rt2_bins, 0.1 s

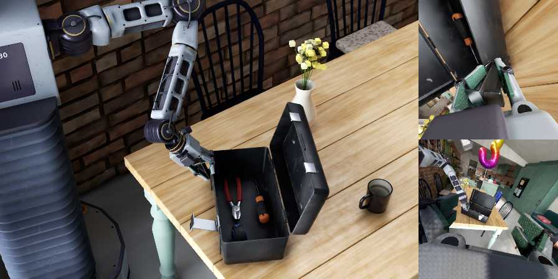R 507 -100 502, 1 100 -7, 100 0 3, 112. L 341 565 122, 15 61 -78, -18 -76 -63, 36. Camera 1695 103 1621, -68 23 -69, 34 94 -2

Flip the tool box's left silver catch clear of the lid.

0 128 128 128 128 128 128 0 128 128 128 128 128 128 186
